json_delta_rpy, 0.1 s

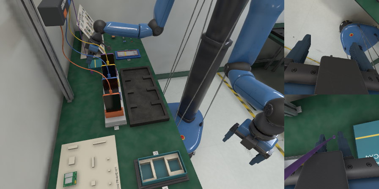R 544 -419 140, 44 -15 -88, -42 -91 -5, 29. L 345 460 182, 0 0 -100, 0 -100 0, 94. Base. Camera 778 427 713, -42 -53 -73, -80 60 3

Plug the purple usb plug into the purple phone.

{"right": {"position": {"x": 0.3, "y": -0.1, "z": -17.3}}}
